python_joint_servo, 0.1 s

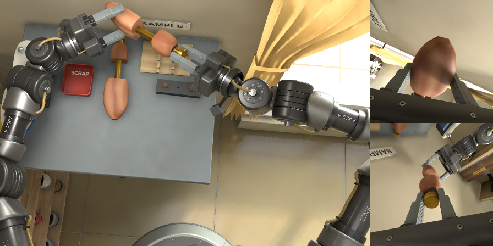R joints 101 48 -94 115 -18 -20 129, 643 -117 302, 71 66 -23, -55 73 41, 26. L joints 82 17 -82 49 -6 42 3, 772 1 262, 27 -96 3, 24 10 97, 70. Torso joints 681. Base. Camera 255 -38 1286, 22 -6 -97, -20 -98 1
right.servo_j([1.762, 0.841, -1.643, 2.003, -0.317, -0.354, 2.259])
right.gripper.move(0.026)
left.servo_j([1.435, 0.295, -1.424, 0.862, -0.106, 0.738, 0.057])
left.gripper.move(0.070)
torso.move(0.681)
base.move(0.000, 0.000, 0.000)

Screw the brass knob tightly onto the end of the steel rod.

right.servo_j([1.763, 0.846, -1.642, 2.002, -0.316, -0.340, 2.255])
right.gripper.move(0.036)
left.servo_j([1.432, 0.295, -1.420, 0.864, -0.104, 0.738, 0.060])
left.gripper.move(0.060)
